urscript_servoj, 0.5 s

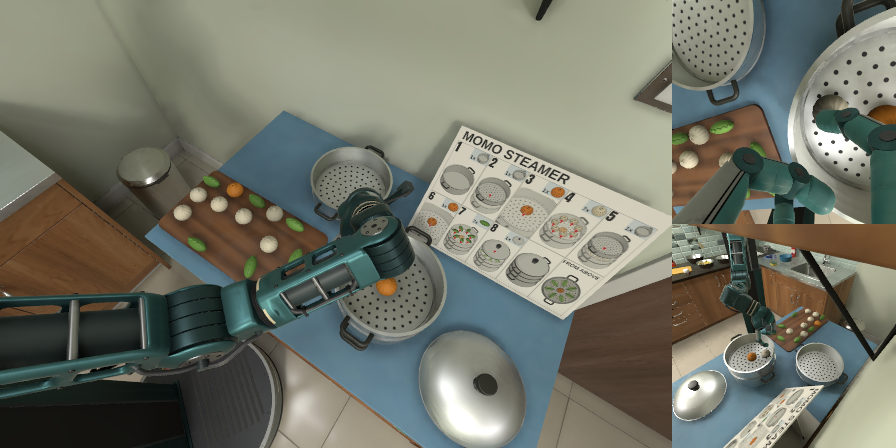R joints 6 38 71 53 -90 113, 615 70 174, 9 25 -96, -32 -91 -26, 57, tips 0 29 106, 35 20 152, -35 20 152. Torso joints 741. Base. Camera 437 -174 739, 23 44 -87, 90 -44 1
servoj([0.1033, 0.6548, 1.2455, 0.9259, -1.5726, 1.9745])
rq_move(157)
set_thumb([0.000, 0.029, 0.106])
set_index([0.035, 0.020, 0.152])
set_middle([-0.035, 0.020, 0.152])
set_torso([0.741])
set_base([0.000, 0.000, 0.0000])

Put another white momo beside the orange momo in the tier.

servoj([-0.2360, 0.4783, 1.6371, 0.6366, -1.6078, 2.3453])
set_middle([-0.036, 0.021, 0.152])
set_base([0.000, 0.000, 0.0005])
